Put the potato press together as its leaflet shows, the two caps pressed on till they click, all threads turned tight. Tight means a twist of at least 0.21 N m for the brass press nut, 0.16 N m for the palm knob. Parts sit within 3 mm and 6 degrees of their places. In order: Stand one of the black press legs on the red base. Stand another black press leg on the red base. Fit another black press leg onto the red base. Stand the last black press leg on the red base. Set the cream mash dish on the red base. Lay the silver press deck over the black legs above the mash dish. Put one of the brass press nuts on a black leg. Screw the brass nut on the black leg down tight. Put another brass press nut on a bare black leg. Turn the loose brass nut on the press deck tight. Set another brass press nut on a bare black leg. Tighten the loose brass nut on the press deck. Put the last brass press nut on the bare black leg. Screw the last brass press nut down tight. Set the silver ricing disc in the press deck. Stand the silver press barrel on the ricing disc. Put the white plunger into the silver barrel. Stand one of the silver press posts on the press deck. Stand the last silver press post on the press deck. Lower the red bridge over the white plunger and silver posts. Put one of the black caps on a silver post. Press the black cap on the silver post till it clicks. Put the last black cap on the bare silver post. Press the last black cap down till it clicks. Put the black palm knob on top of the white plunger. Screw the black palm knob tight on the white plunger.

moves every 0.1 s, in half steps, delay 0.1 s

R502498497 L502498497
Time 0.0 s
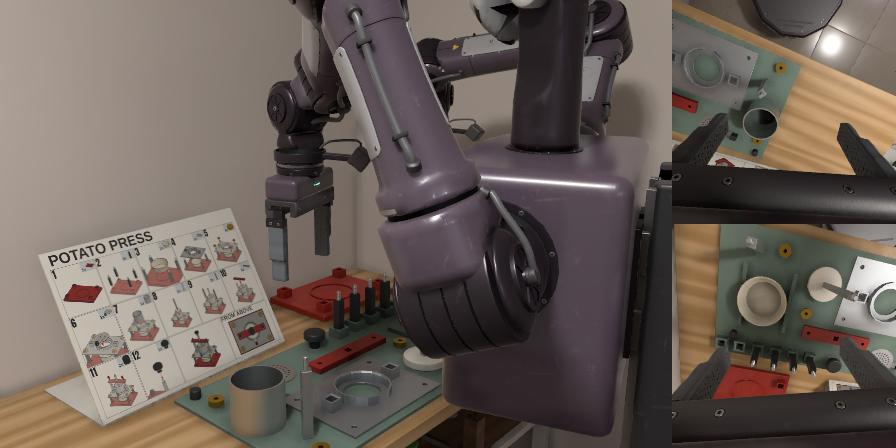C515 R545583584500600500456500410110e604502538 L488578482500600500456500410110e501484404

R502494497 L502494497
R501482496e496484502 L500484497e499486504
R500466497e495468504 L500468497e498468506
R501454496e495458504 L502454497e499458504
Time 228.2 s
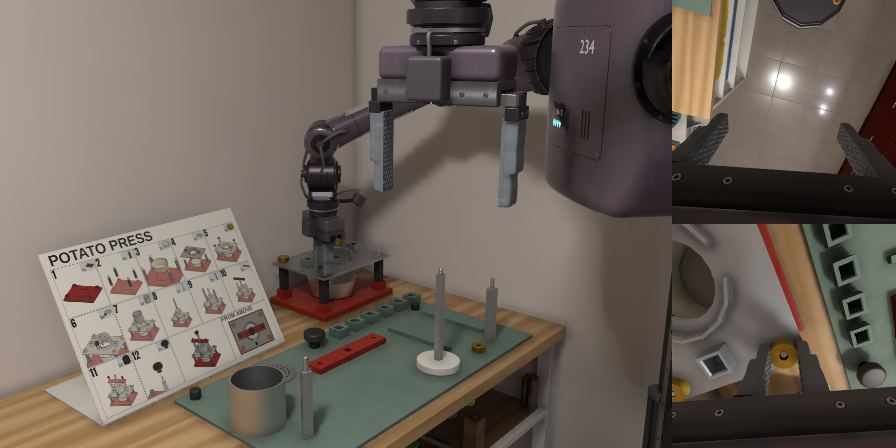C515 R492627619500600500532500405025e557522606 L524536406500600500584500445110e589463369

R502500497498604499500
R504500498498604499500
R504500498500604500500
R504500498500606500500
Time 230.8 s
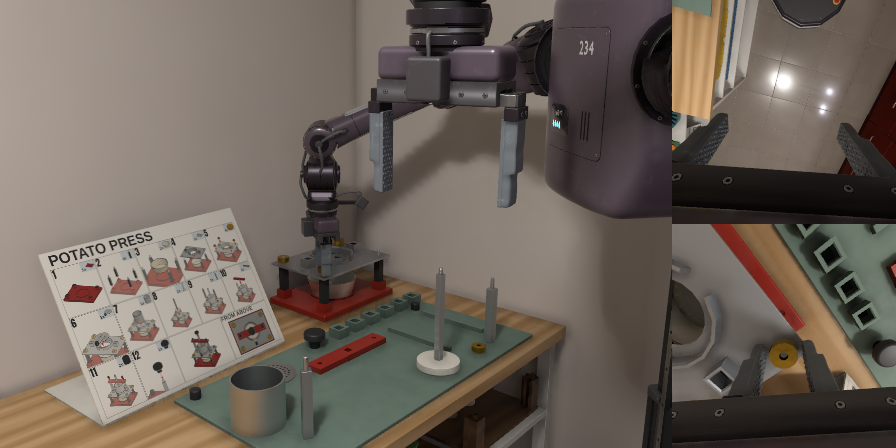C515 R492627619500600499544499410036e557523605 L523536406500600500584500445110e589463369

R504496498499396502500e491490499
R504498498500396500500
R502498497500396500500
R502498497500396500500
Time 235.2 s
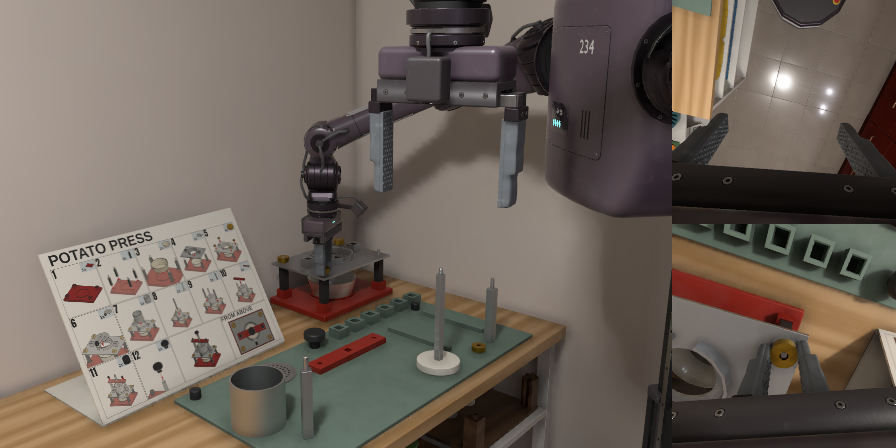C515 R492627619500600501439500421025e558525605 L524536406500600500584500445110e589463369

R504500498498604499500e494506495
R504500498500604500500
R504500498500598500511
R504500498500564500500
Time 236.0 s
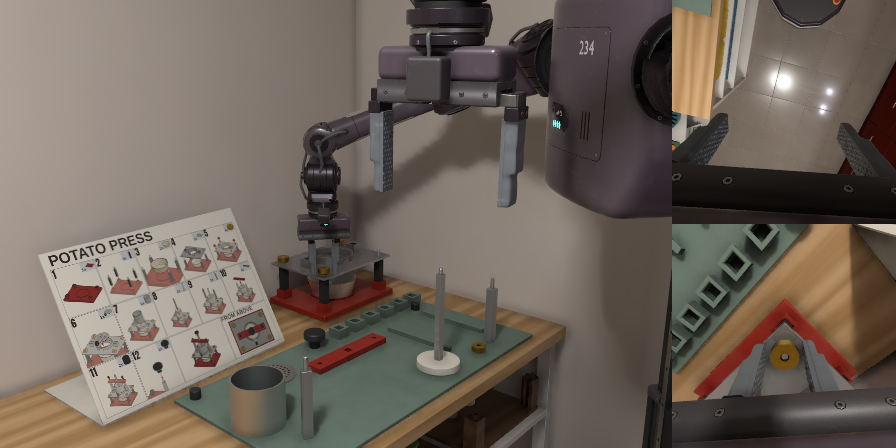C515 R493628619501600501401501488036e558526605 L523536406500600500584500445110e589463369

hold
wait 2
R503496500500456500500
R503494500500412500500
R502494497499396502500
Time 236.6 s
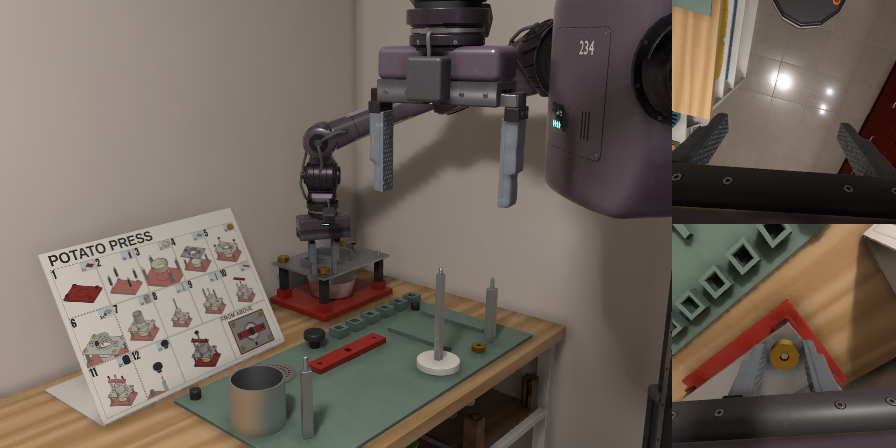C515 R493627619500600500415500448036e558526605 L523536406500600500584500445110e589463369

R502498497499396502500
R501498498500396500500
R502498497500396500500e488490496
R501498496500396500500
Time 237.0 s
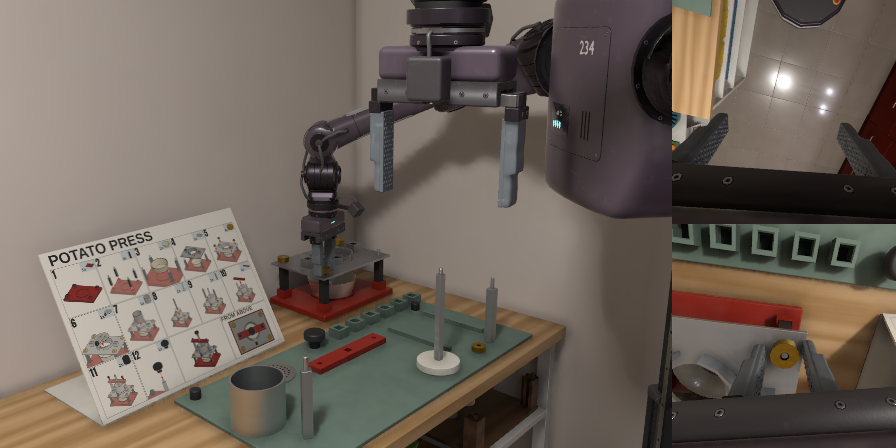C515 R493627619500600500467500406036e557524605 L523536406500600500584500445110e589463369

R501496498500396500500
R502498497500396500500
R502498497499396502500
R504498498499396502500
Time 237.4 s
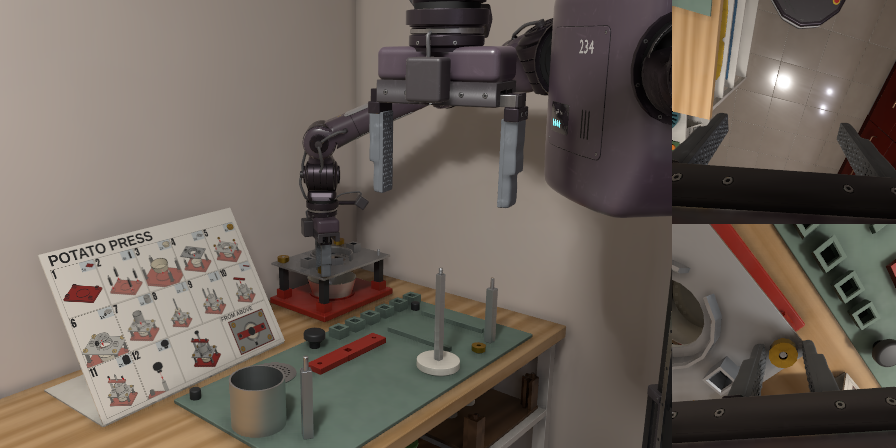C515 R492627618500600499544499410036e556523605 L523536406500600500584500445110e589463369

R504496498500396500500
R502498497500396500500
R502498497500396500500
R504498498502396501500
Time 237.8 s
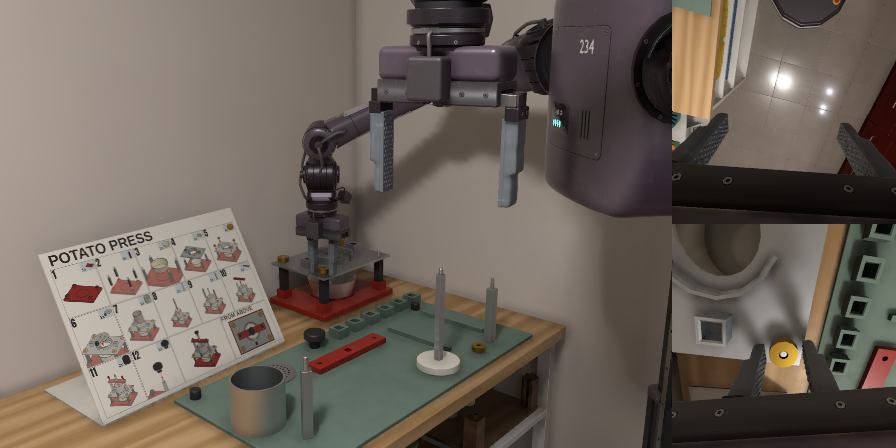C515 R492627618501600499597499477036e556522605 L523536406500600500584500445110e589463369

R504496498500396503500e492488501
R506498499499396502500
R503496500500396500500
R504498498500396500500
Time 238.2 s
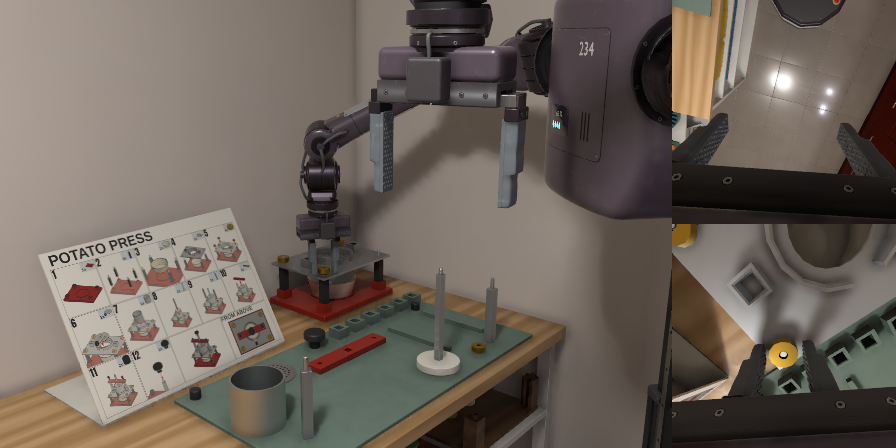C515 R493627619501600499590499545036e555519605 L524536406500600500584500445110e589463369

R502498497500396500500
R501498498500396500500
R501496498500396500500
R503496500500396500500
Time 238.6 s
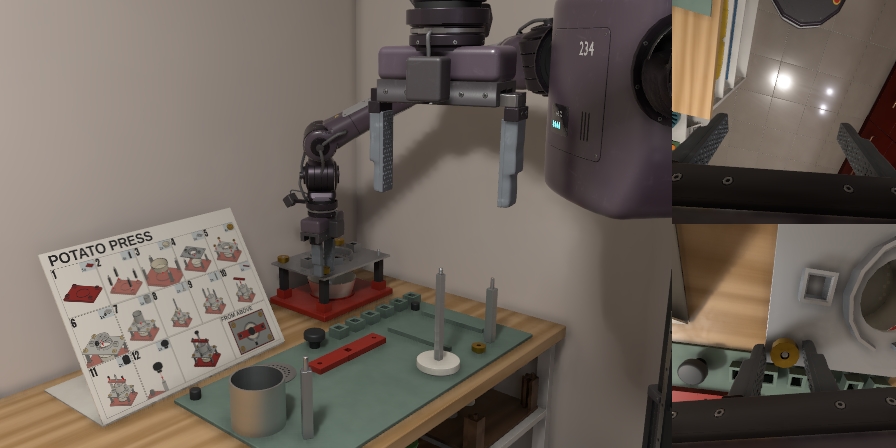C515 R493627618502600500531499595036e554518605 L523536406500600500584500445110e589463369

R503498500499396502500e491486496
R504498498499396502500
R503496500500396500500
R503498500500396500500
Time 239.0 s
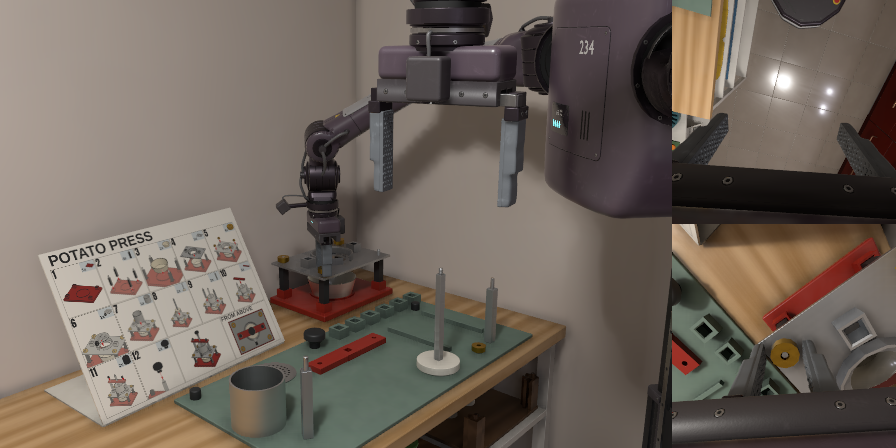C515 R493627619501600500455500589036e553516605 L524536406500600500584500445110e589463369

R501498498500402500484
R501498498500436500500
R502498497500480500500
R504498498500538500500
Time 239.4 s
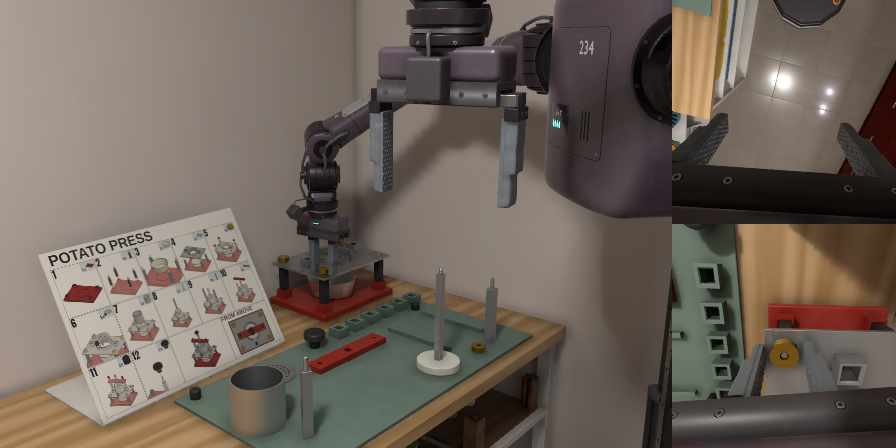C515 R493627619501600501422500562025e553515604 L523536406500600500584500445110e589463369

R504500498500582500500
R504500498500600500500
R504500498500604500494
R504500498500606500500
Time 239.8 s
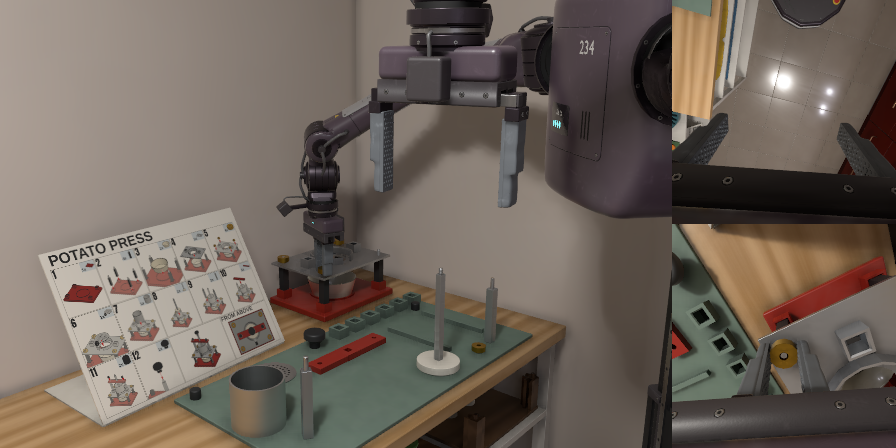C515 R493627619501600500485500599025e554517605 L524536406500600500584500445110e589463369

R504500498501606498500
R505500496501604498500
R505500496501604498500
R505500496501604498500e495504496
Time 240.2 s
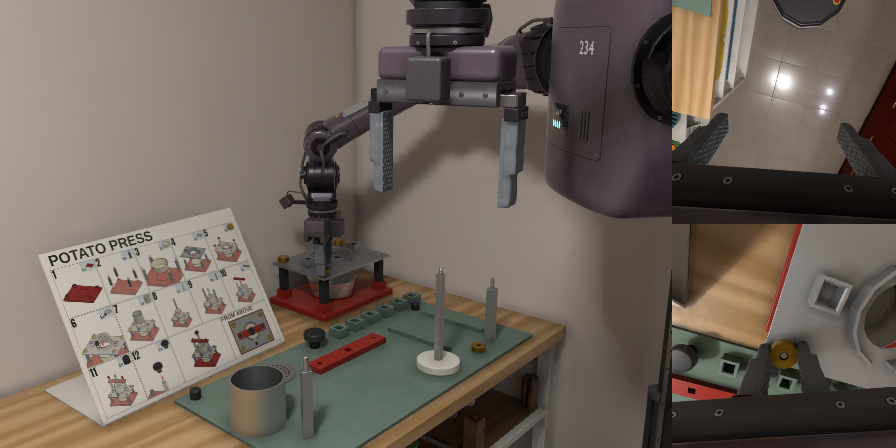C515 R493627619501600499552500586025e555519605 L523536406500600500584500445110e589463369

R504500498501604498500
R504500498501604498500
R504500498501604498500
R504500498500604497500
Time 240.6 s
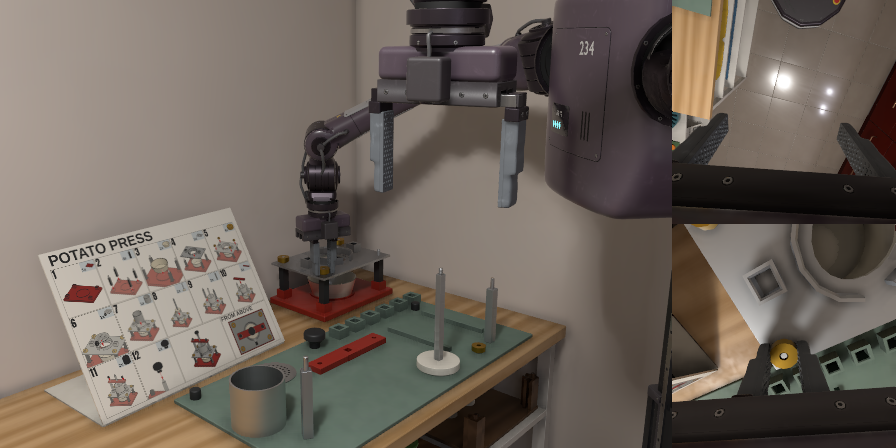C515 R492627618500600499597500524025e556520605 L523536406500600500584500445110e589463369

R504500498500604497500
R504500498500604497500
R505500496500604497500
R505500496501606498500
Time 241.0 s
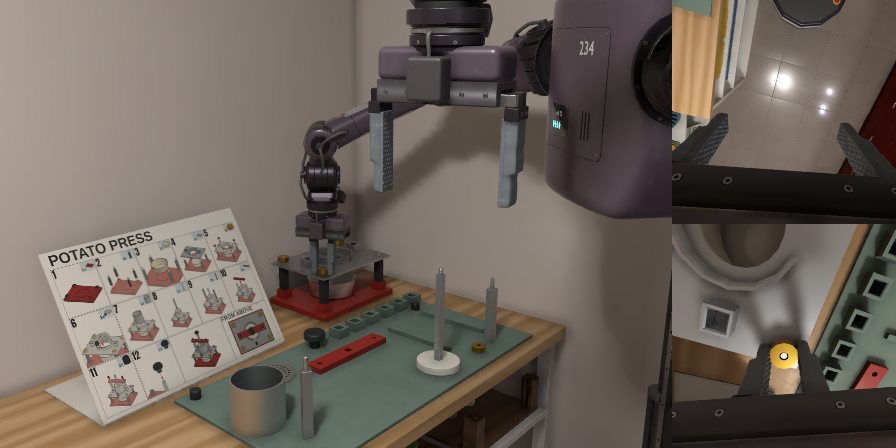C515 R492627619500600500580500440025e556522605 L523536406500600500584500445110e589463369

R505500496498604499500e492502497
R504500498498604499500
R502500497498604499500
R502500497498604499500
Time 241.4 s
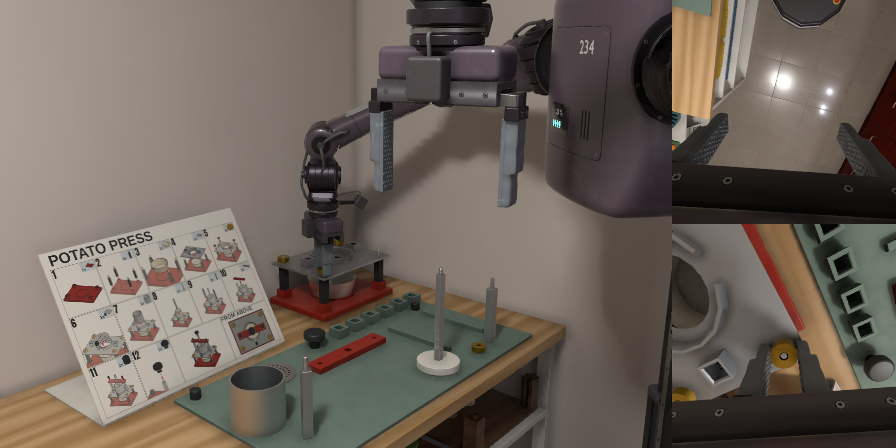C515 R492628619499600500523500403025e557523605 L524536406500600500584500445110e589463369

R504500498498604499500
R504500498498604499500
R504500498500604500500
R504500498500604500500
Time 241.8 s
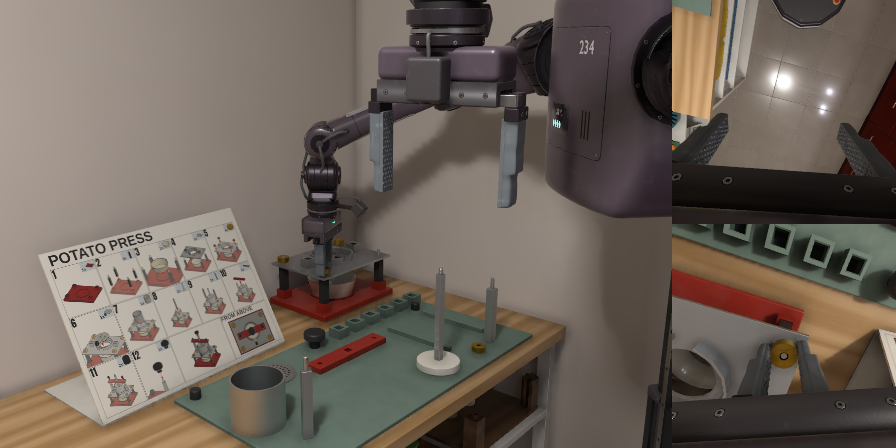C515 R492628619499600501439500421025e558525605 L523536406500600500584500445110e589463369

R504500498500604500500
R504500498500604500500
R504500498500598500511
R504500498500564500500
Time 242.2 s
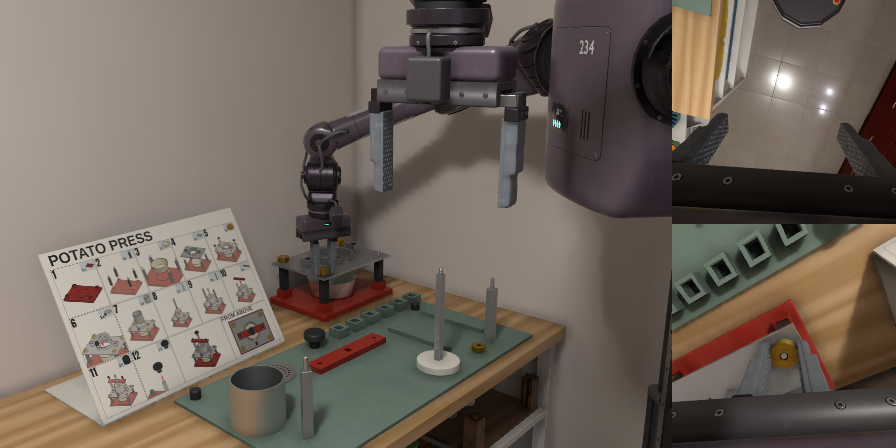C515 R492628619500600501402500482025e558527605 L523536406500600500584500445110e589463369

R504500498500526500500
hold
hold
R501496498500500500500
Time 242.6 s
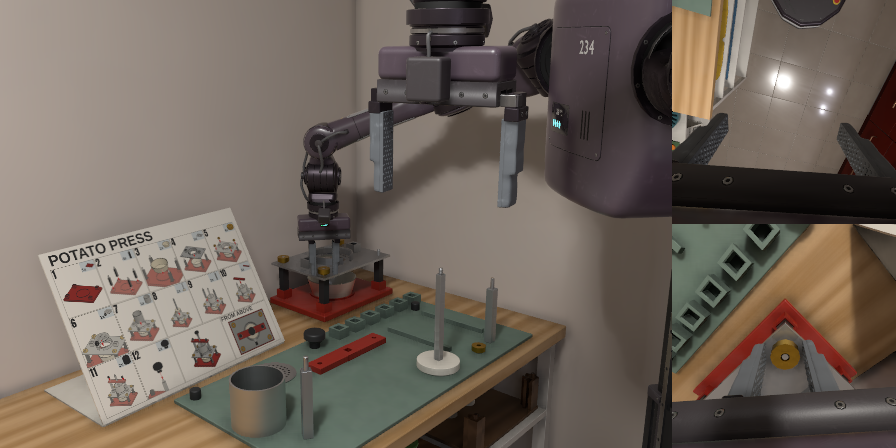C515 R493628619500600501401500487036e558527605 L523536406500600500584500445110e589463369

hold
hold
R502498497
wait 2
R501496498500456500500e494492498
